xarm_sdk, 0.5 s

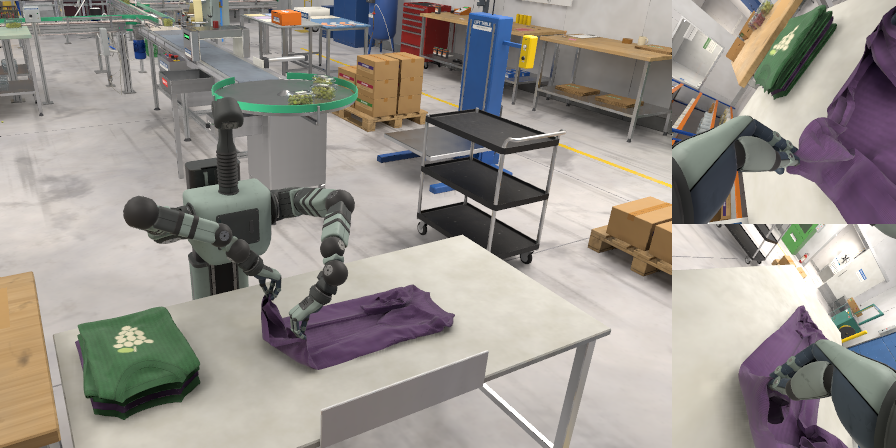R 348 15 924, 1 0 -100, 5 100 0, 0, tips 13 35 105, 18 41 105, 5 42 107, -10 38 103. L 568 14 922, 0 0 -100, 7 100 0, 0, tips 13 -35 106, 19 -44 106, 3 -40 106, -10 -38 102. Base. Camera 1827 -592 1925, -79 44 -43, 48 88 2
right.set_servo_cartesian([347.8, 14.5, 924.0, -179.9, 0.6, 177.0])
right.set_gripper_position(0)
right.move_thumb(13.0, 34.8, 104.8)
right.move_index(18.5, 41.1, 105.2)
right.move_middle(5.0, 41.6, 106.5)
right.move_ring(-10.0, 38.5, 102.5)
left.set_servo_cartesian([567.7, 14.4, 922.2, 179.7, 0.1, 175.9])
left.set_gripper_position(0)
left.move_thumb(13.1, -35.2, 105.6)
left.move_index(18.8, -43.8, 106.0)
left.move_middle(3.2, -39.9, 106.3)
left.move_ring(-10.4, -38.3, 102.3)
base.move(0.0, 0.0, 0.0)

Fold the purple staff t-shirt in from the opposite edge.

right.set_servo_cartesian([326.2, -45.0, 879.9, -179.8, 0.5, 177.0])
right.move_thumb(16.5, 65.9, 87.6)
right.move_index(15.2, 21.9, 94.4)
right.move_middle(3.9, 29.7, 99.6)
left.set_servo_cartesian([582.9, -43.6, 877.8, 179.8, 0.2, 176.0])
left.move_thumb(16.5, -70.0, 87.0)
left.move_index(15.0, -22.7, 95.0)
left.move_middle(4.3, -28.9, 99.4)
